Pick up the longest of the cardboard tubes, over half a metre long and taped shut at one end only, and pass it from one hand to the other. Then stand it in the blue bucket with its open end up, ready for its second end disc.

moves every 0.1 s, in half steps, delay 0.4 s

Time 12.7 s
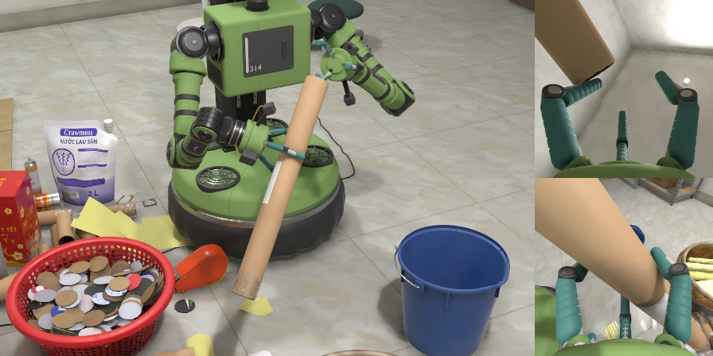C531 R516719639594533491509452413083e440747692 L531673665465461415593500462093e591738753

R517472495
hold
hold
R500498500
hold
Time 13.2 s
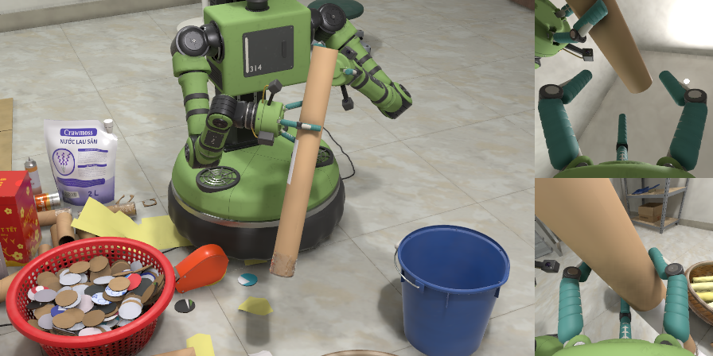C531 R527700638598510482487462408079e452746692 L530675664466461415593500463102e589740753

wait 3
L497496494
L495490486
L489482467500500503500
L485476451
L479468435
L474466426501500501500
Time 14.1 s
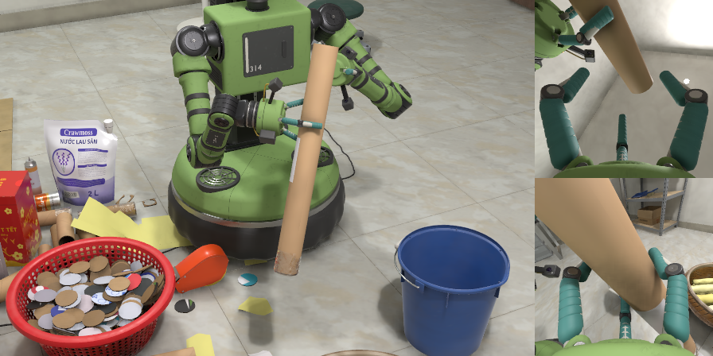C531 R527699638598509481486462409079e454746692 L530675664466461415593500463102e589740753

L474466429
L476472438
L481478452
L486484467
L491490481
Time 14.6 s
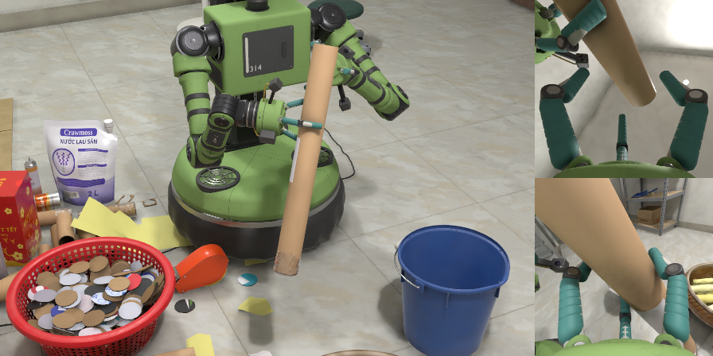C531 R527699638598509481486462409079e454746692 L527670653466460415593501463102e584735740

hold
hold
L500500500500500500469
L500500500
hold
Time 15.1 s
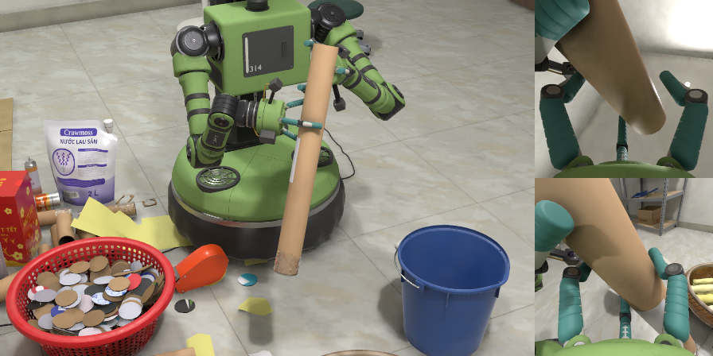C531 R527699638598509481486462409079e454746692 L524666645466461414593502463102e580731734

hold
hold
hold
R500500500
hold
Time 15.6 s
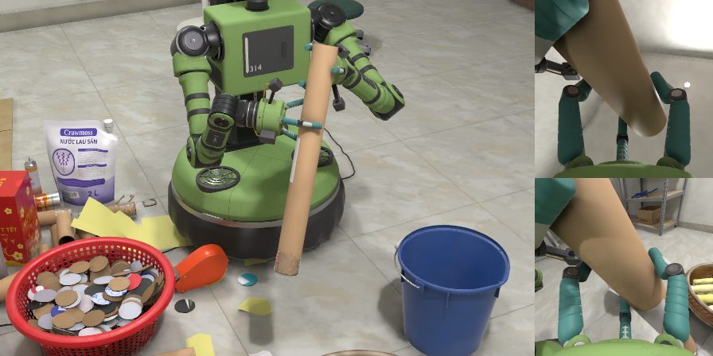C531 R527699638598508482486462408079e454746692 L523666645466461414593502462080e580731734

hold
R500500500500502500523
hold
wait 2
R494500503
R483500505
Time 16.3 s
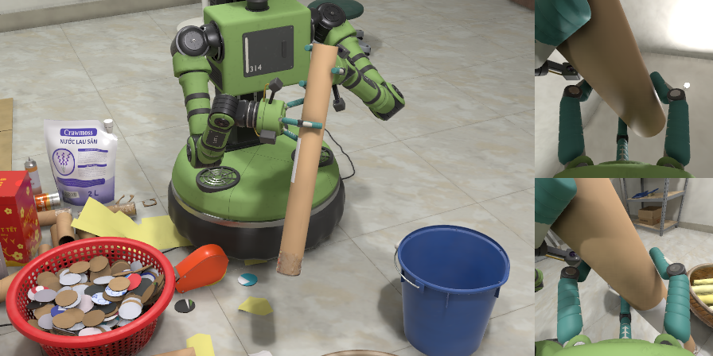C531 R527699638598508482486462409089e454746692 L524666644466461414593502463080e580731734

R457498509
R429496513
R399498516 L506498500
R375502516e431514514 L516498497501498501500
R366508510e428514516 L539496492504494499500
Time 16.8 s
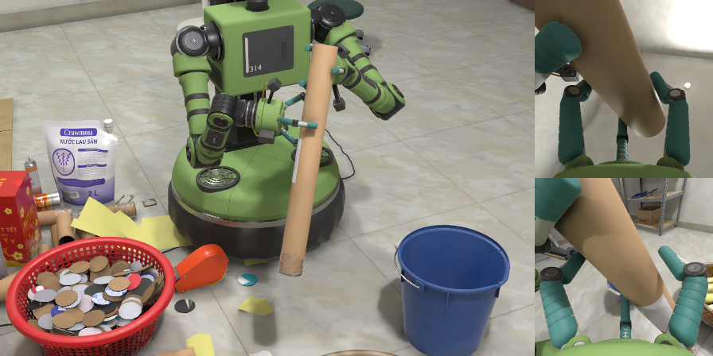C531 R525699638598508481485462409102e452747693 L524666644466461414593502463079e580731734

R368514503 L566494486507490499500
R388516499 L597492482511484498500e561456523
R417514497 L620492478514482498500
R448510499 L636490477516478497500
R473506500 L644490475516478497500
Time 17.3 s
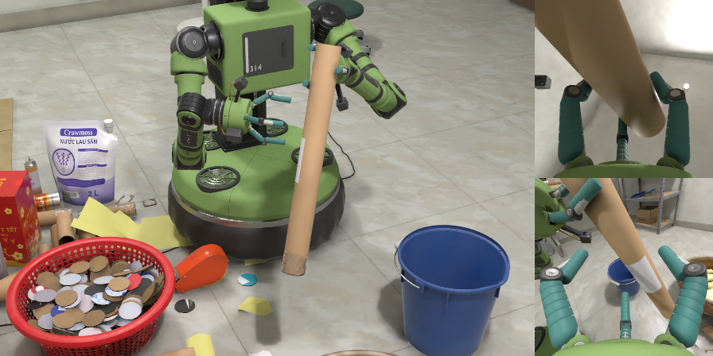C531 R502700641598508481485462409102e440749695 L528666643468463413594502465079e583729735

R489502499 L647488475516476497500
L649488473517476495500
L647490475517476495500
L647490475517476495500
L647490475517476498500
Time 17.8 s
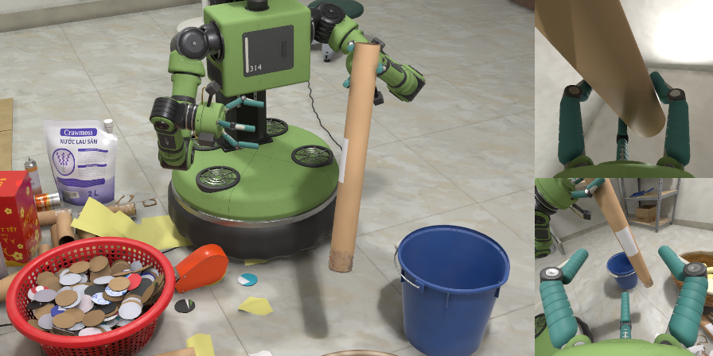C531 R491702640598508481485462409102e433750697 L553665639480474406598503478079e597718742

L647490475517476498500e533426527
L646500476519478497500e526432523
L644512477519478497500
L636540480517480495500
L618570482514480498500
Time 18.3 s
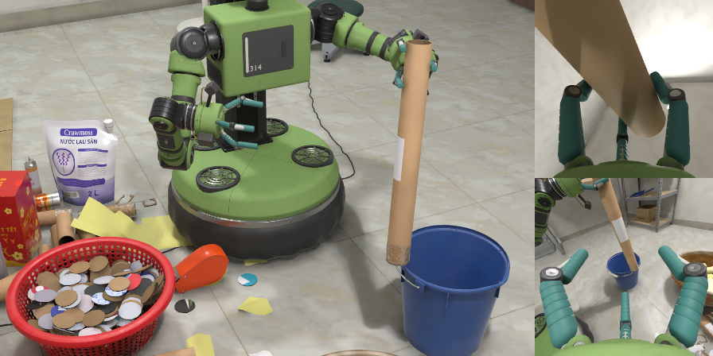C531 R491702640598508481485462409102e433750697 L579663634493485401600503493079e604707747

L591600485511486498500
L561622490507490499500
L536636495504494499500
L516642499
L504646499
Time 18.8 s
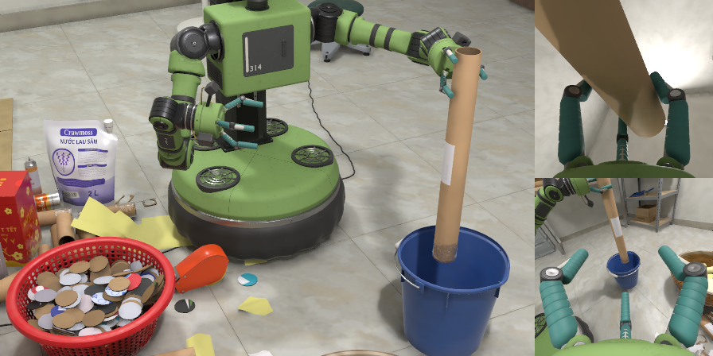C531 R491702640598508481485462409102e433750697 L607671629508497400600500508079e608699751

L500646500503500500500
L499646501
L499646501
L499640501503500500500
L499628501
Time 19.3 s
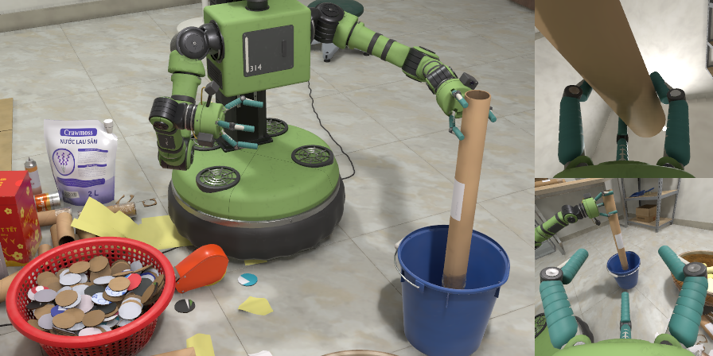C531 R491702640598508481485462409102e433750697 L612696628510498401599499510079e607711753

L499606501
L500578500
L500550500
L500524500
hold
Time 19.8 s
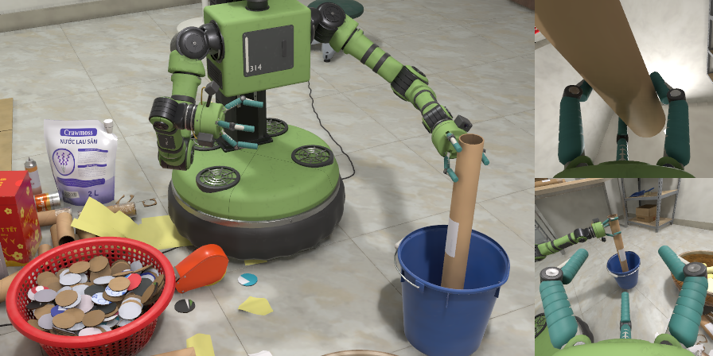C531 R491702640598508481485462409102e433750697 L612724628510499400600499510079e600727755

hold
hold
L500500500
L500504500
L500508500
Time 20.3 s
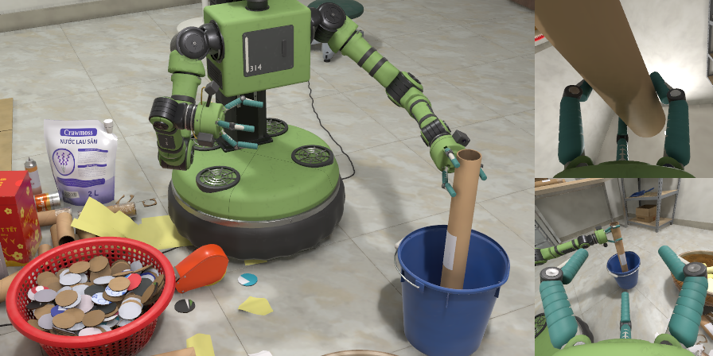C531 R491702640598508481485462409102e433750697 L612732628510500401599499510079e597732755

L500512500
L500514500
L500514500
L500514500
L500514500
L500516500
L500520500
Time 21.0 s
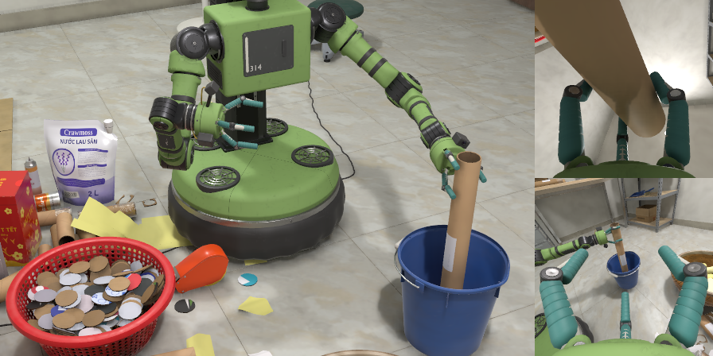C531 R491702640598508481485462409102e433750697 L612734628510500401599499510079e596733754

L500500500
hold
hold
hold
hold
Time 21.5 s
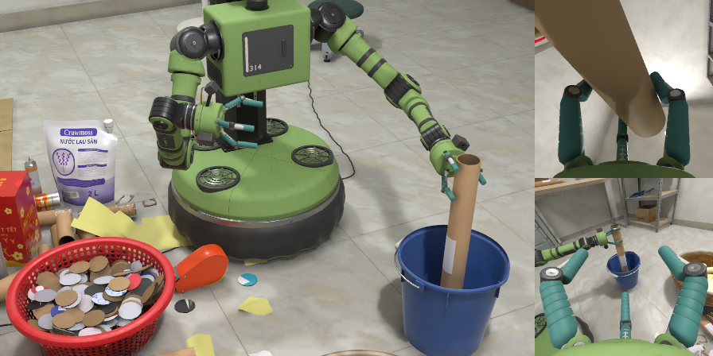C531 R491701641598508481485462409102e433750697 L612735628510500400600499510079e596733754

hold
L500500500500500500510
hold
L500500500500500500523
hold
hold
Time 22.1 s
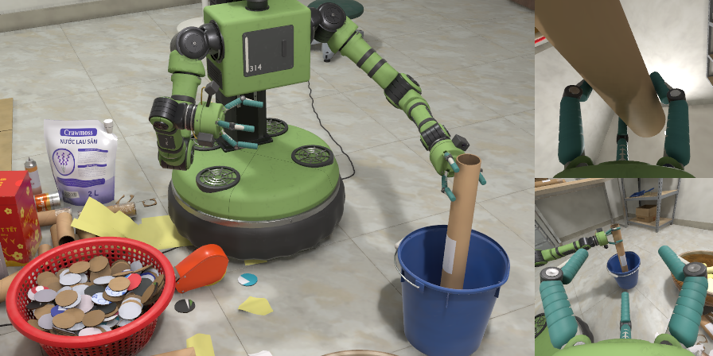C531 R491702640598508481485462409102e433750697 L612735628510500401599499510080e596733754

hold
L499500501
L498500510
L497500524
L493500546
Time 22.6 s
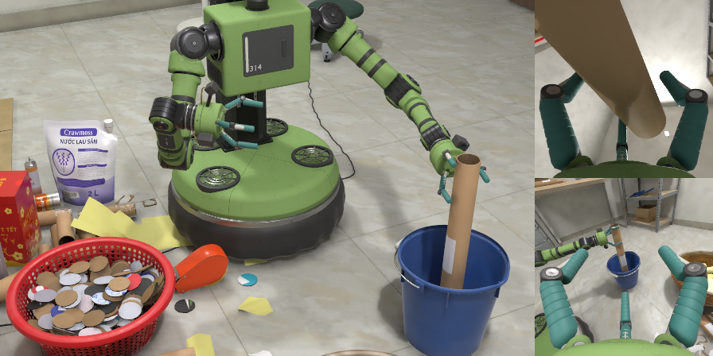C531 R491702640598508481485462409102e433750697 L612735628510500401599499510102e596733754

L491500568
L488496591
L488492608
L487484620
L488478621
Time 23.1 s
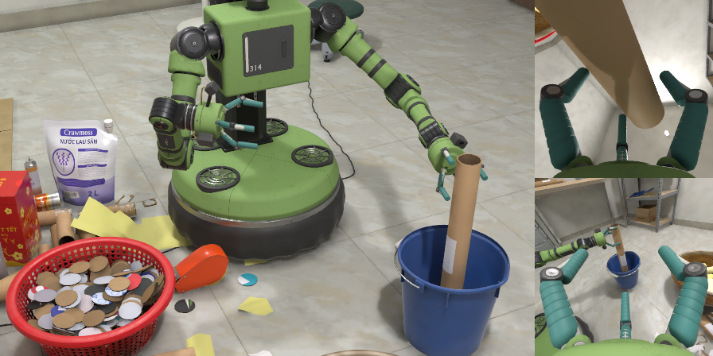C531 R491702640598508481485462409102e433750697 L611735634510500401599499510102e597736760

L490476609
L491478592
L492484566
L495488545
hold
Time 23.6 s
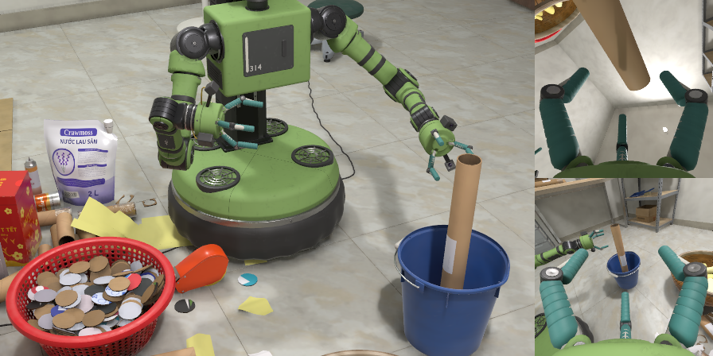C531 R491702640598508481485462409102e433750697 L609733654510500401599500510102e598739778

hold
L500500503
hold
hold
hold
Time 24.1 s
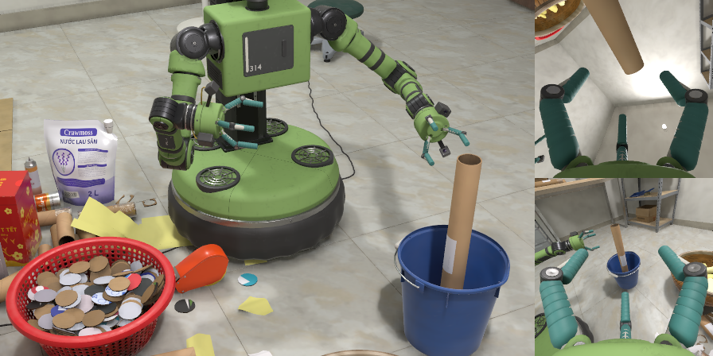C531 R491702640598508481485462409102e433750697 L608730665510500401599499510102e599738792

L500500500
hold
hold
hold
hold
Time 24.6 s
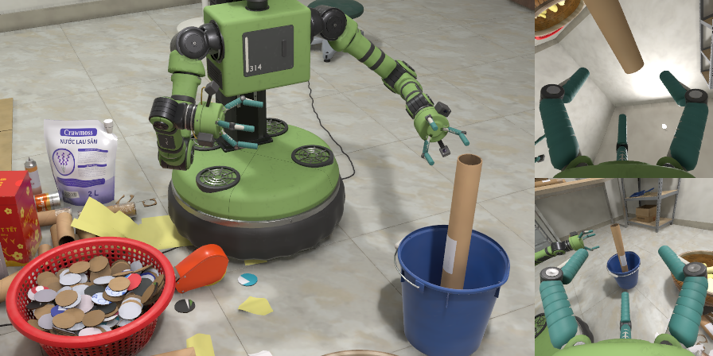C531 R491702640598508481485462409102e433750697 L608730666510500401599499510102e599738792

hold
hold
hold
hold
hold
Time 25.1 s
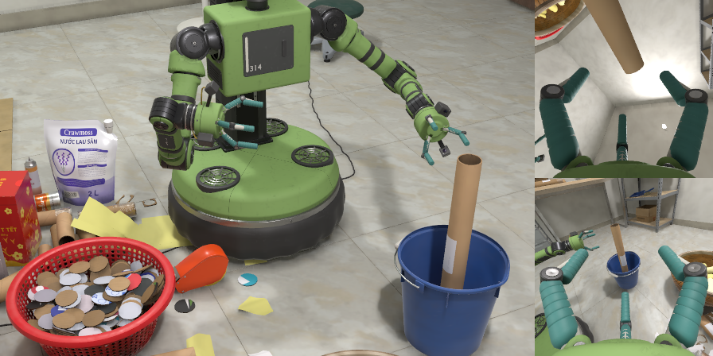C531 R491702640598508481485462409102e433750697 L608730666510500401599499510102e599738792

done
